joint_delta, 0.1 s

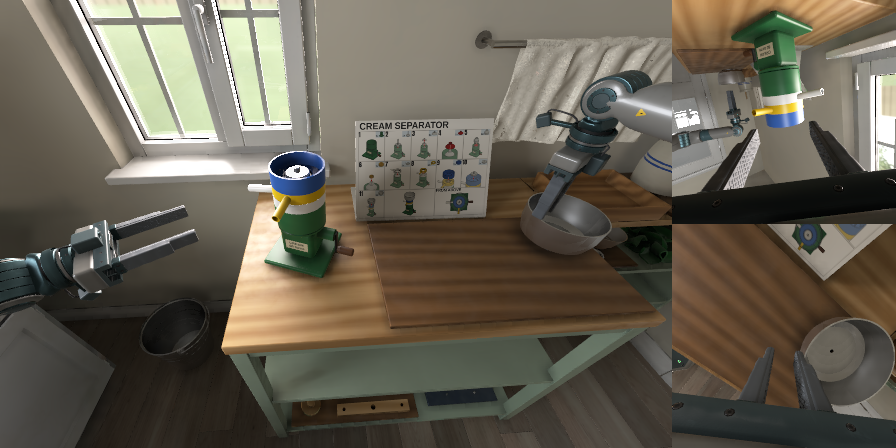R joints 110 69 -107 89 -87 91 -9, 585 -563 170, 3 -6 -100, 47 -88 7, 30. L joints 100 76 -125 117 38 31 38, 570 234 221, 46 -89 0, 89 46 0, 76. Torso joints 696. Base. Camera 138 -10 579, 74 -9 -67, -12 -99 0

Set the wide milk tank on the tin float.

R479532499466480475376500 L500500500500500500500500 B500500500
